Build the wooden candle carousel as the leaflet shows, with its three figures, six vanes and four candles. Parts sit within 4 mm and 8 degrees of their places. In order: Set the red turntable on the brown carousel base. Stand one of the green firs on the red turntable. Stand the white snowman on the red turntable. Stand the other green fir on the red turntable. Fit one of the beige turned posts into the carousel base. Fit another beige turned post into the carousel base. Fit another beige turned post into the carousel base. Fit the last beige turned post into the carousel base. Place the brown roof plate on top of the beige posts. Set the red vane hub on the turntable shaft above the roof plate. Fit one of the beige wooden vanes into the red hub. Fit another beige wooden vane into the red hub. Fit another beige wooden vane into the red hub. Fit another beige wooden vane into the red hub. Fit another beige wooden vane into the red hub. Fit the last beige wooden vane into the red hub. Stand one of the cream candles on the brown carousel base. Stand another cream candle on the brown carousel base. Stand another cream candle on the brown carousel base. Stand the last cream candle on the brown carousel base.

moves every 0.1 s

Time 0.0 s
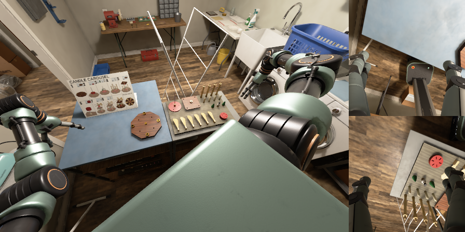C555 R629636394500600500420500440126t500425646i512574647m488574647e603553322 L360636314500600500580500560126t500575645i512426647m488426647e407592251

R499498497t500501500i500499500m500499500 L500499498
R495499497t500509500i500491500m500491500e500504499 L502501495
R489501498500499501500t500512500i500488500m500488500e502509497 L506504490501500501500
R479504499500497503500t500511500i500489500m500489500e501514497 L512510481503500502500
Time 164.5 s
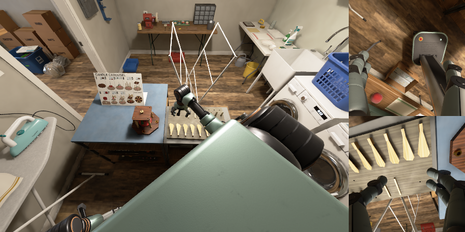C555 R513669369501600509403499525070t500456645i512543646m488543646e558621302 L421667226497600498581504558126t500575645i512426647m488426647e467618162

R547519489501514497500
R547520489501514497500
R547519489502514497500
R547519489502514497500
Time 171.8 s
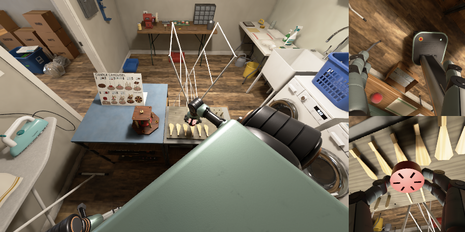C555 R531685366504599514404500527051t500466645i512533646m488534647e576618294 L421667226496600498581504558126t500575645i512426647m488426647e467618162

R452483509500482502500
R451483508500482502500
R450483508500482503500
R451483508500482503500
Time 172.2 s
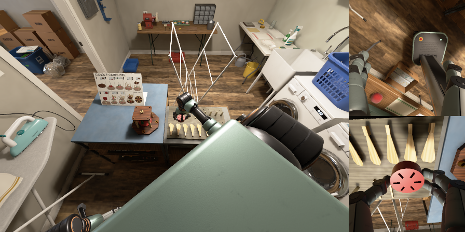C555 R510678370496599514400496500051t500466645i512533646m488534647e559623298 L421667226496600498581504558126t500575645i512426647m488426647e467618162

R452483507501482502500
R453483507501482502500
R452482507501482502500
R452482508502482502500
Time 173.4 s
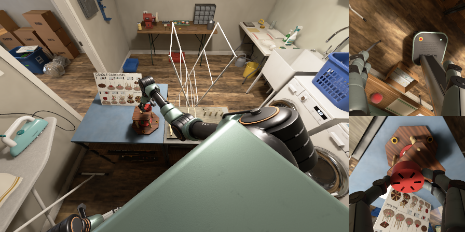C555 R450659380481597512433496426051t500466645i512533646m488534647e510609311 L422667226496600498581504558126t500575645i512426647m488426647e468618161

R470494504504485500500
R477499503503488500500
R486505502502493500500
R493509501501497500500
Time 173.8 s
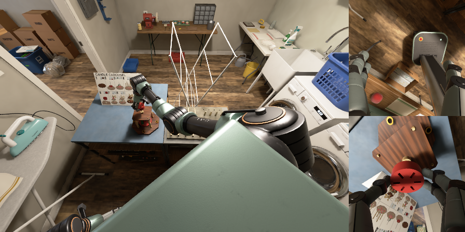C555 R439659382479597512447499415051t500466645i512533646m488534647e503602314 L422667226496600498581504558126t500575645i512426647m488426647e468618161

R499506500
hold
R501499499
hold
hold
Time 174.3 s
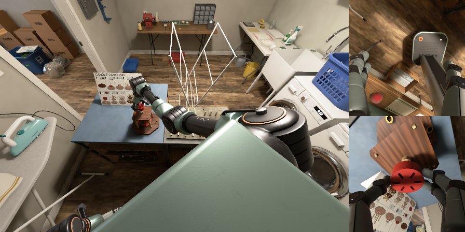C555 R438661383479597512447500415051t500466645i512533646m488534647e502601314 L422667226496600498581504558126t500575645i512426647m488426647e468618161

R501501499
R501503499
R501503499
R501501500
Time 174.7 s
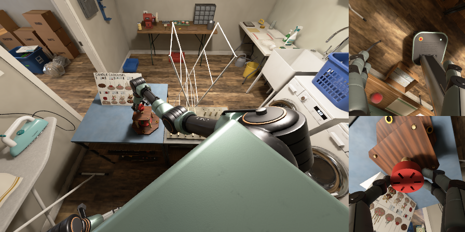C555 R438662382479597512447500415051t500466645i512533646m488534647e502601314 L422667226496600498581504558126t500575645i512426647m488426647e468618161

R501500500
R501500499
R501501499
R501501499
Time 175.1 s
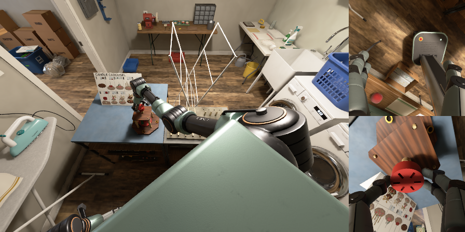C555 R438663383479597512447500415051t500466645i512533646m488534647e502601315 L422667226496600498581504558126t500575645i512426647m488426647e468618161

R501501499
R501502499
hold
hold
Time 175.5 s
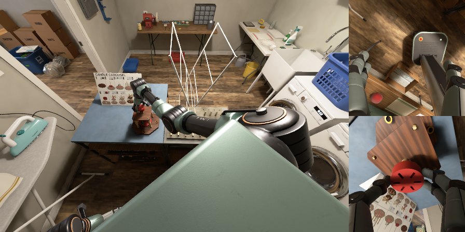C555 R438664383479597512447500415051t500466645i512533646m488534647e502601315 L422667226496600498581504558126t500575645i512426647m488426647e468618161

hold
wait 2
R502499499
hold
R502498499
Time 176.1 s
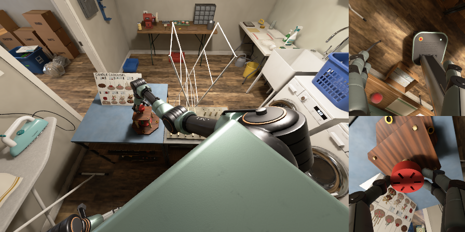C555 R439664383479597512447500415051t500466645i512533646m488534647e502601314 L422667226496600498581504558126t500575645i512426647m488426647e468618161

hold
R501499499
hold
R501502499
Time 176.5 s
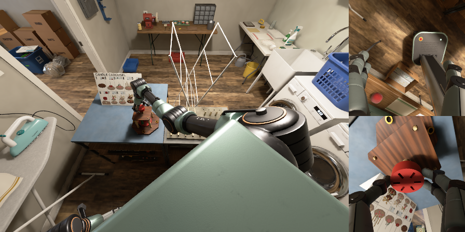C555 R439664383479597512447500415051t500466645i512533646m488534647e502601314 L422667226496600498581504558126t500575645i512426647m488426647e468618161

R501504499
R501505499
R501505499
hold
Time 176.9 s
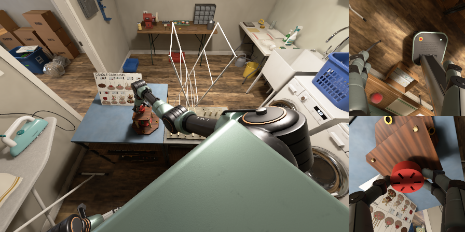C555 R439667383479597512447500415051t500466645i512533646m488534647e502601315 L422667226496600498581504558126t500575645i512426647m488426647e468618161

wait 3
Rt500509499i500493499m500493499
R501500499t500503500i500498500m500498500
Rt500499500i500501500m500501500
Rt500498500i500502500m500502500
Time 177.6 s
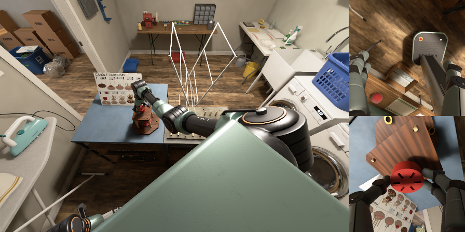C555 R439667383479597513447500415053t500464645i512534646m488534647e502601315 L422667226496600498581504558126t500575645i512426647m488426647e468618162

Rt500497500i500503500m500503500
Rt500496500i500504500m500504500
R501499500t500494500i500506500m500506500
hold
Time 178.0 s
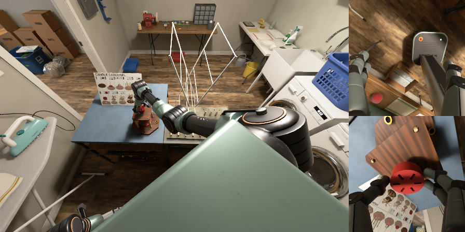C555 R439667382479597512447500415061t500460645i512538646m488538647e502601315 L422667226496600498581504558126t500575645i512426647m488426647e468618161

Rt500497500
hold
R501497499
R502492498
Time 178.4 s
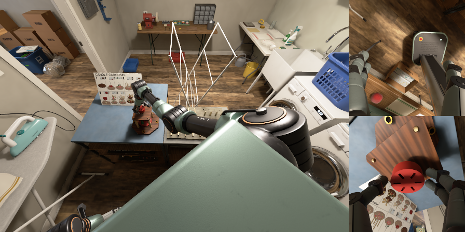C555 R439666383479597512447500415067t500457645i512541646m488541647e502601315 L422667226496600498581504558126t500575645i512426647m488426647e468618161

R505486497
R511483495498501500500
R520486493496502500500
R532494491494503500500
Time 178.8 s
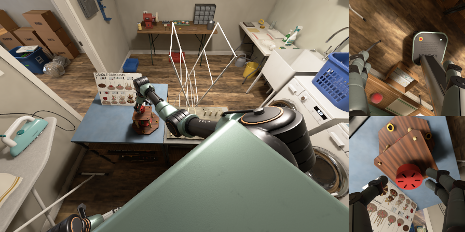C555 R445660380479597509446496416067t500457645i512541646m488541647e506605313 L422667226497600498581504558126t500575645i512426647m488426647e468618161

R543504488493504500500
R550511488493505500500
R552515488493505499500t500504500i500496500m500496500
R552516487493505498500t500512500i500488500m500488500
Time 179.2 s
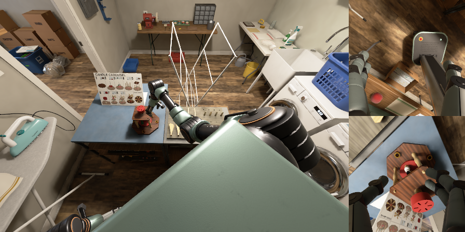C555 R466666375480598501440489421063t500459645i512539646m488540647e521615310 L421667226496600498581504558126t500575645i512426647m488426647e467618161

R551516487493505498500t500512500i500488500m500488500
R551516487494505498500t500512500i500488500m500488500
R550516488495505498500t500512500i500488500m500488500
R551517487495505497500t500512500i500488500m500488500
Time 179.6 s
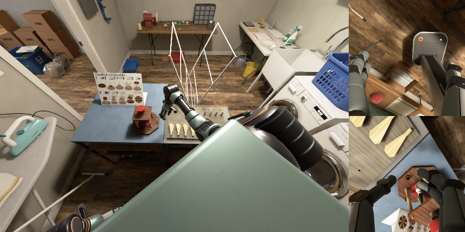C555 R488673369483598494433484427032t500475646i512524647m488524647e539620307 L421667226497600498581504558126t500575645i512426647m488426647e467618161

R550516487495505497500i500492500
R552516486496505497500t500504499i500497499m500497499
R552516486496505497500t500503500i500497500m500497500
R551516486496505497500t500502500i500499500m500498500
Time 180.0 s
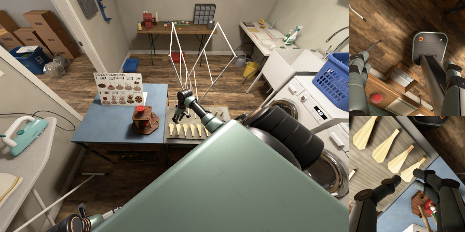C555 R510680363487599489427483434020t500482645i512518646m488518646e558620303 L421667226496600498581504558126t500575645i512426647m488426647e467618162

R550515486496506496500t500506498i500496499m500495499
R551516486496506496500t500501500i500500501m500499500
R550515486497505496500t500504499i500497499m500497499
R551515486497506496500t500499501i500499501m500499501
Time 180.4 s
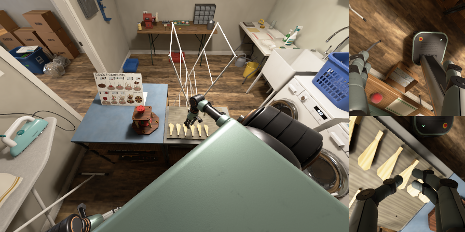C555 R532688357492598485421484441014t500485645i512516646m488515646e576616300 L421667226496600498581504558126t500575645i512426647m488426647e467618162

R551514486497506496500t500502500i500498500m500498500
R550514485498506495500t500499501m500500501
R550515485498507495500
R548514486498507496500
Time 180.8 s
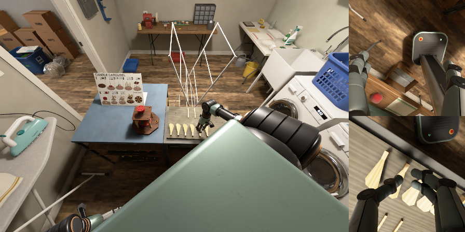C555 R554694351496598482414487450013t500485645i512515646m488515647e590608298 L421667226496600498581504558126t500575645i512426647m488426647e467618162

R543511487498506496500t500499500
R532508490499505497500
R519505494500503498500
R508502497
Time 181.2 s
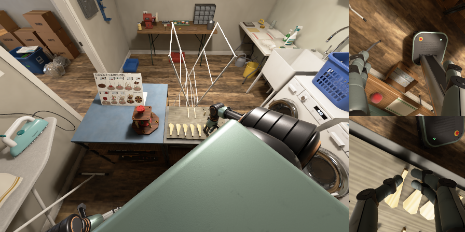C555 R566698348499598480411490455014t500484645i512515646m488515647e596603296 L421667226496600498581504558126t500575645i512426647m488426647e467618162

hold
R500499499
hold
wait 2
R499499499
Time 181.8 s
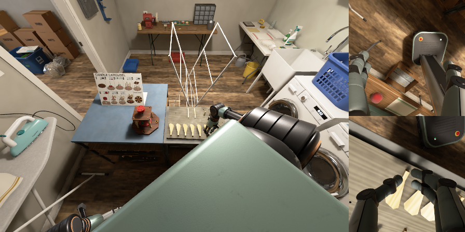C555 R566698348499598481411490455014t500484645i512515646m488515647e597603296 L421667226496600498581504558126t500575645i512426647m488426647e467618162

R498499499
hold
hold
hold
R500504499
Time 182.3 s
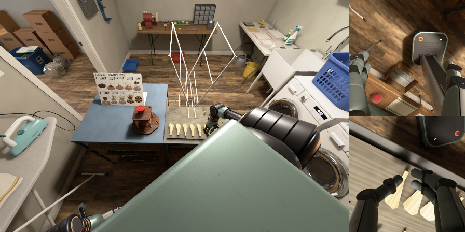C555 R566698348499598481411490455014t500484645i512515646m488515647e597603296 L421667226496600498581504558126t500575645i512426647m488426647e467618162

R500510499
R499516499500500499500
R499520499
R499518499
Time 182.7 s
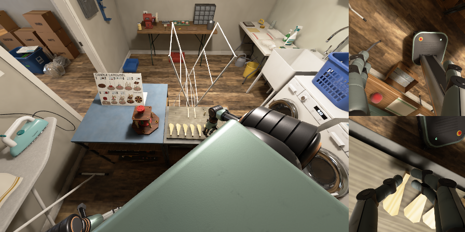C555 R566705348500598480411491455014t500484645i512515646m488515647e591608295 L421667226496600498581504558126t500575645i512426647m488426647e467618162

R500512499
R500505499500500500500
hold
hold
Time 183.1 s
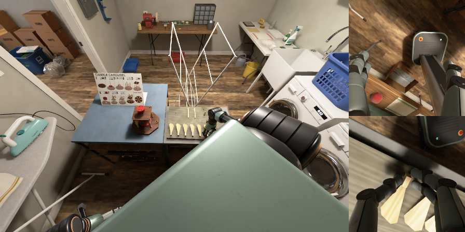C555 R566708347500598480411490456014t500484645i512515646m488515647e589610295 L421667226496600498581504558126t500575645i512426647m488426647e467618162

Rt500504500i500496500m500495499
Rt500505500m500494499
Ri500495500m500494500
Rt500505500i500495500m500495500
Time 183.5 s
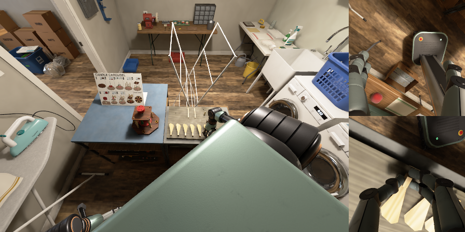C555 R566708347500598480411491456006t500488646i512511646m488510647e589610295 L421667226496600498581504558126t500575645i512426647m488426647e467618162

Rt500499500i500495500m500501500
Rt500499500i500495500
Rt500502499i500499500m500498499
Rt500506498i500498499m500495499
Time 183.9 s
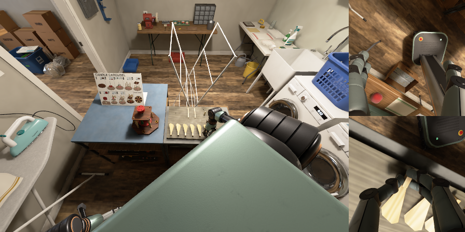C555 R566708347500598480411491456004t500488646i512507647m488510647e589610295 L421667226496600498581504558126t500575645i512426647m488426647e467618162

hold
R499497499t500506498i500498498m500495498
R499494499i500497498m500494498
R500490500t500506498
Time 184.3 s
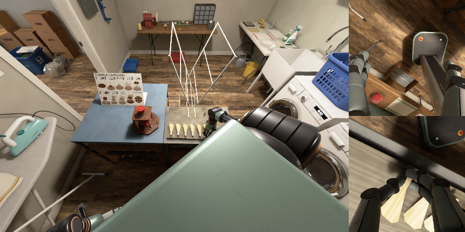C555 R566707347500598480411491455001t500490645i512506645m488510647e589610295 L421667226496600498581504558126t500575645i512426647m488426647e467618162

R500487499m500493497
R499489499
R500492499
R500495499i500499500
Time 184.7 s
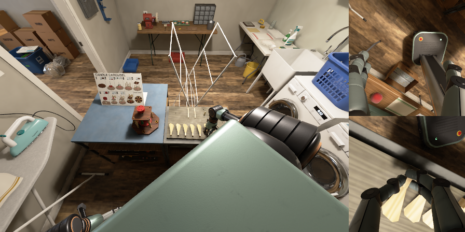C555 R566703347500598480411491456001t500490645i512506645m488510647e593607295 L421667226496600498581504558126t500575645i512426647m488426647e467618162

hold
hold
hold
R499493500
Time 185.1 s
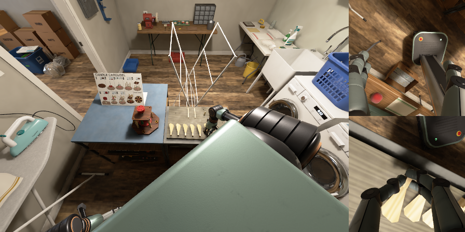C555 R566702347500598480411491456001t500490645i512506646m488510647e593607295 L421667226496600498581504558126t500575645i512426647m488426647e467618162

R496487500500502499500
R487483502500509497500
R475482505499517496500
R463480509499522495500
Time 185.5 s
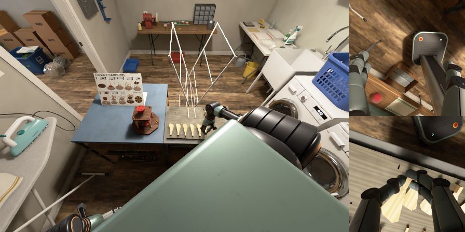C555 R558695350501598479404495472001t500490645i512506646m488510647e592606297 L421667226496600498581504558126t500575645i512426647m488426647e467618162

R456479511500525495500
R452479512501526495500
R451480511501527495500
R451481511501527496500
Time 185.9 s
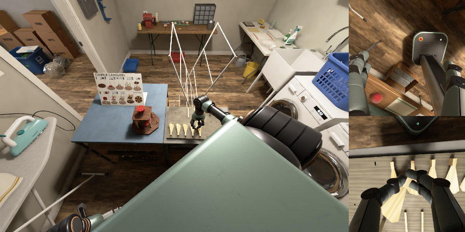C555 R538687355500598480401502511001t500490645i512506646m488510647e581613300 L421667226496600498581504558126t500575645i512426647m488426647e467618162

R451481511502527496500
R452481511502527496500
R452481510502527497500
R451481510502528497500
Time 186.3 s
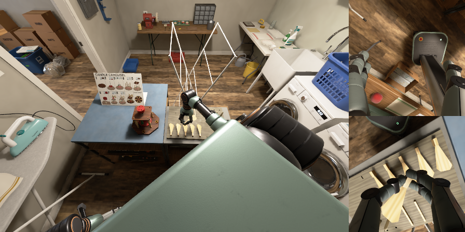C555 R517679360497599483413506549001t500490645i512506646m488510647e564619303 L421667226496600498581504558126t500575645i512426647m488426647e467618162

R451481510502528497500i500500501m500492497
R452481510502527497500
R454481510502527497500
R452480510502528497500
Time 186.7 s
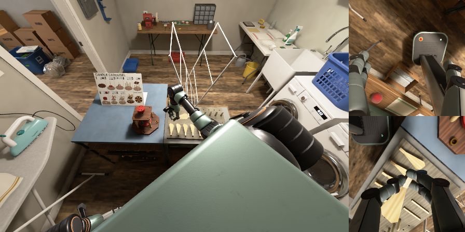C555 R496671365496599487441508580001t500490645i512507647m488510647e545620306 L421667226496600498581504558126t500575645i512426647m488426647e467618162

R452480509503528497500
R453480509503527497500t500506497i500498498
R453480509503527498500t500505498i500499499
R454481509504527498500
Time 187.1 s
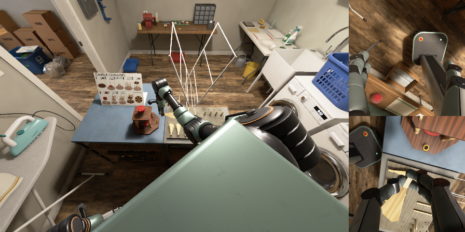C555 R476663370496600493478506597001t500490645i512506646m488510647e525616309 L421667226496600498581504558126t500575645i512426647m488426647e468618162

R453480509504527498500
R452479509505527499500
R453481508506527499500
R453482507506529500500
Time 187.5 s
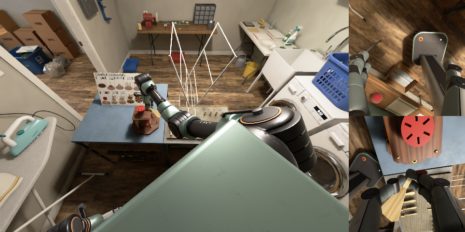C555 R455655375497600501520499598001t500490645i512506646m488510647e508607312 L422667226496600498581504558126t500575645i512426647m488426647e468618161

R454483507507529500500
R464489506507525500500t500507497m500491496
R473495504506520500500t500506498
R486504502504511501500t500507497
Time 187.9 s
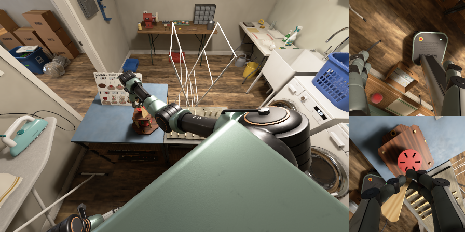C555 R440652378500599511551491586001t500490645i512506646m488510647e496596314 L422667226497600498581504558126t500575645i512426647m488426647e468618161

R495509500502505501500t500505498
R501508499
hold
hold
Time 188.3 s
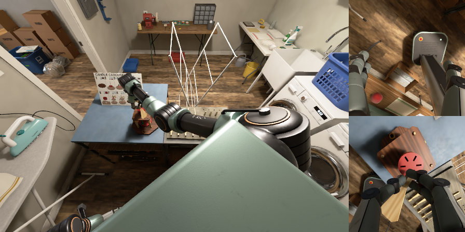C555 R439655378500599512553490584001t500490645i512506646m488509647e495595313 L422667226496600498581504558126t500575645i512426647m488426647e468618161

hold
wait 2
R502499499
R503499500
hold
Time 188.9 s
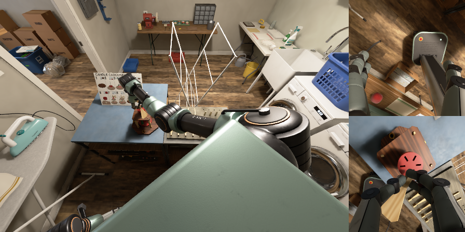C555 R440655378500599512553490584001t500490645i512506646m488509647e495596313 L422667226496600498581504558126t500575645i512426647m488426647e468618161

hold
hold
R499501501498500497500
R499502502496500495500
R500500502497500496500
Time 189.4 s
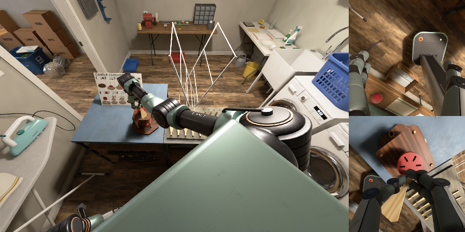C555 R439655379504600509553491584001t500490645i512506646m488509647e493590317 L422667226496600498581504558126t500575645i512426647m488426647e468618162

R501501500
hold
R502500498
L501499499
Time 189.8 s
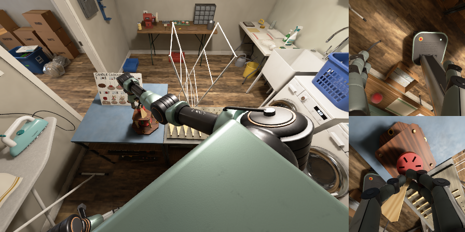C555 R439656379505600508553491585001t500490645i512506646m488509647e492587318 L422667226497600498581504558126t500575645i512426647m488426647e468618161

R501500499
R501500499
R501501499
R502501499
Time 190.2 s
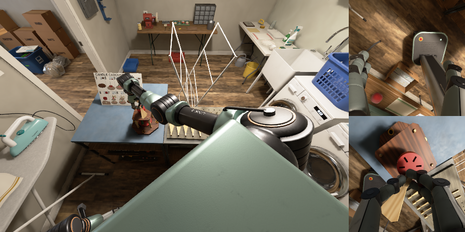C555 R439657379505600508553491585001t500490645i512506646m488509647e492587318 L422667226497600498581504558126t500575645i512426647m488426647e468618161

R502500499
hold
hold
R501502499
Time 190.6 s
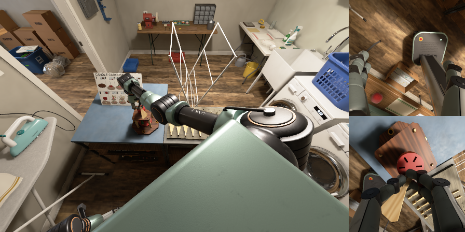C555 R439657379505600508553491585001t500490645i512506646m488509647e492587318 L422667226496600498581504558126t500575645i512426647m488426647e468618161

R501504499
R502505499
R502505499499500500500
hold
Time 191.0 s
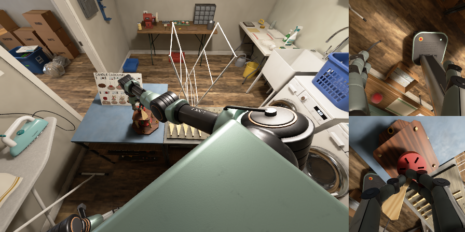C555 R440660379505600507552492585001t500490645i512506646m488509647e492585319 L422667226496600498581504558126t500575645i512426647m488426647e468618161

hold
hold
Rm500493497
Rt500502499m500497499
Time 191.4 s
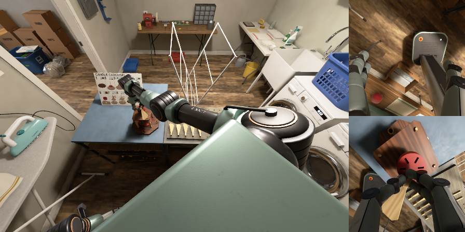C555 R439660379505600507552492585001t500490645i512506646m488510647e492585319 L422667226496600498581504558126t500575645i512426647m488426647e468618161

Rt500499500i500501500m500501500
Rt500498500i500502500m500502500
Rt500497500i500504500m500503500
Rt500497500i500504500m500503500
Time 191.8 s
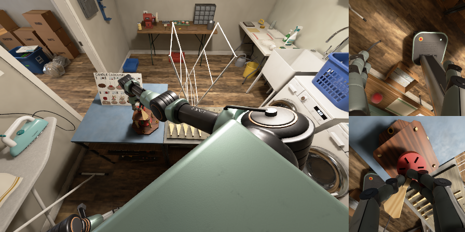C555 R440660379505600507552492585006t500487645i512509646m488512647e492585319 L422667226496600498581504558126t500575645i512426647m488426647e468618161

hold
Ri500503500m500501500
Ri500503501
R501494499
R501487499
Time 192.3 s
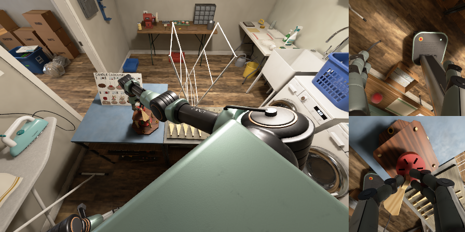C555 R440659379505600507553492585010t500486645i512513647m488514647e492585319 L422667226496600498581504558126t500575645i512426647m488426647e468618161

R502478499500499500500i500501500
R504471499499497500500
R512478498496491500500
R521492497492484501500
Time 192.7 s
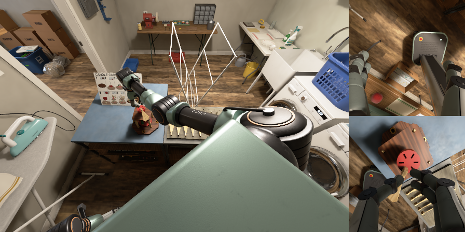C555 R441650378504600505547494588011t500486645i512513647m488514647e494589318 L422667226497600498581504558126t500575645i512426647m488426647e468618161

R532506496490477502500
R541512496488472503500t500498500i500501500m500501500
R547517493488470503500i500502500
R548519492489469505500
